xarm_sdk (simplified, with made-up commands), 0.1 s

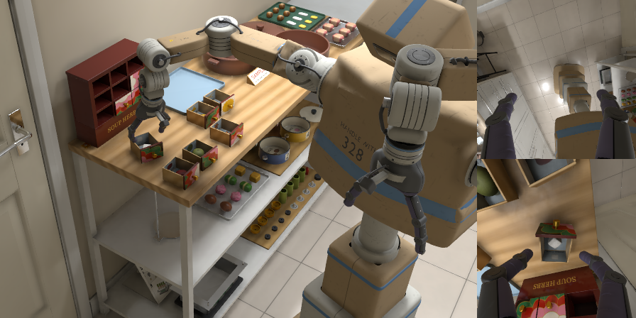R 242 -700 90, -3 -26 -96, 99 -13 1, 76, tips 0 -47 146, 0 45 147. L 364 187 458, 0 0 -100, 0 -100 0, 126, tips 0 75 146, 0 -74 147. Base. Camera 1051 531 1158, -55 -56 -62, -73 68 4
right.set_servo_cartesian([242.5, -699.9, 89.7, 179.6, 15.4, 82.7])
right.set_gripper_position(511)
right.move_thumb(0.0, -46.9, 146.1)
right.move_index(0.0, 45.5, 146.6)
left.set_servo_cartesian([364.4, 187.2, 457.5, -179.9, 0.1, 0.0])
left.set_gripper_position(850)
left.move_thumb(0.0, 74.5, 146.0)
left.move_index(0.0, -74.1, 146.5)
base.move(0.0, 0.0, 0.0)

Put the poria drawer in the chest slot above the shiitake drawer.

right.set_servo_cartesian([242.1, -697.5, 81.8, 179.6, 15.2, 82.2])
right.set_gripper_position(515)
right.move_thumb(0.0, -47.2, 146.1)
right.move_index(0.0, 45.9, 146.7)
left.set_servo_cartesian([364.4, 187.0, 457.7, -179.9, 0.2, 0.0])
